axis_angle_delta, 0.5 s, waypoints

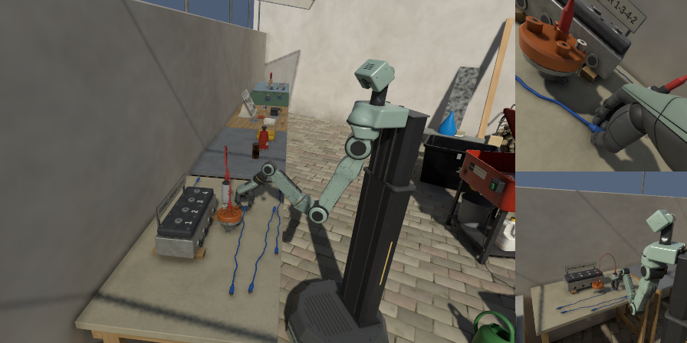R 535 -271 19, -1 0 -100, 95 -31 0, 12, tips 20 36 149, 31 68 150, 8 68 150, -13 49 79. Base. Camera 887 1122 870, -26 -88 -40, -96 27 4

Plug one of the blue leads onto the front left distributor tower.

position: 0.1 0.0 -0.3; rotation: -0.37 -0.93 -0.04 0.2; gripper: 0.0; thumb: 0.1 1.8 -0.5; index: -0.1 -0.7 -0.2; middle: -0.1 -0.6 -0.3; ring: 0.0 0.0 -0.7
base: 0.0 0.0 0.0
